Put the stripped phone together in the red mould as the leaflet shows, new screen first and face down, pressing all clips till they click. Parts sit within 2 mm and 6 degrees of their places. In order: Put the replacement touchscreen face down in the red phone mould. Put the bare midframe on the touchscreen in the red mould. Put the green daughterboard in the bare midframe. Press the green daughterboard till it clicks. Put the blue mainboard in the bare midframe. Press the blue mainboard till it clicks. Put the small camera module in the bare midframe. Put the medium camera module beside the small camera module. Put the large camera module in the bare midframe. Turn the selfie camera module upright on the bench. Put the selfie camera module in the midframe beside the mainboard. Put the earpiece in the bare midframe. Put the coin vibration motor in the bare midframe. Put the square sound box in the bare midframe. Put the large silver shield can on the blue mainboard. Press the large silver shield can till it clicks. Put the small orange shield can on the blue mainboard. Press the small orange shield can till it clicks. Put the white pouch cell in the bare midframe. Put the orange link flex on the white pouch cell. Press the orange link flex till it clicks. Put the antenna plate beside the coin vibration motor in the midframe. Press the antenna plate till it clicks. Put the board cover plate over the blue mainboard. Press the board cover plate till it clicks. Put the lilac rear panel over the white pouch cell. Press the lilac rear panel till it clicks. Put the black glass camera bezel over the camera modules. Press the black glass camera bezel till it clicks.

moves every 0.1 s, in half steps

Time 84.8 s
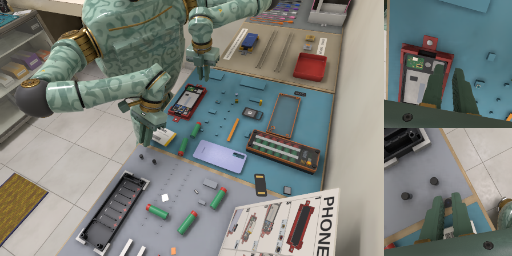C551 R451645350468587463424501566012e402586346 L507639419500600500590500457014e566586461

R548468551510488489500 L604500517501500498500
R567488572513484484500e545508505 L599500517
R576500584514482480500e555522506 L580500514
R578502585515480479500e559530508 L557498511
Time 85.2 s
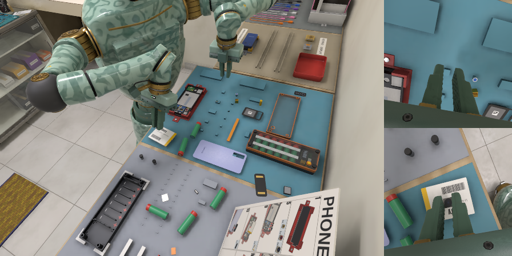C551 R462641361479592467419503559012e411586347 L525640422499600500590501457014e571590478

R577502586517480480500e560530510 L530500506
R575502583516482481500e560530515
R565504571515484483500e551534515 L500498500
R548512556512486486500e538538513
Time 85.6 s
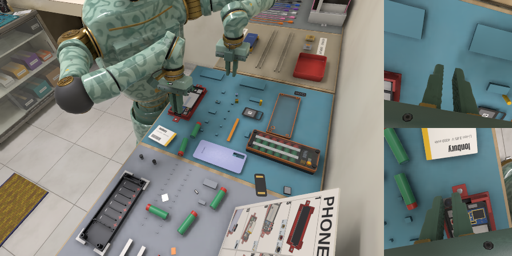C551 R480642379497597476412509547012e423591350 L530639423500600500590500456014e572591481

R529524535507492490500e523538507
R514528516e512534504
R504520506e504522500
hold
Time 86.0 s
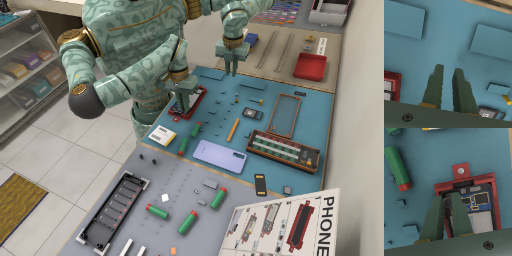C551 R484647384502598479411511544012e427598351 L530640423500600500590500456014e572591481

hold
R500498500
hold
R500506500
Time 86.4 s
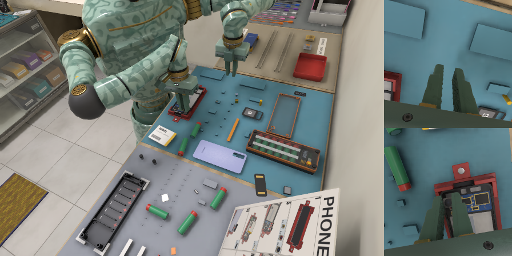C551 R484647384502598479411511544012e427598351 L530640423500600500590500456014e572591481

R498512499
R498514499
R497510501
R497506501
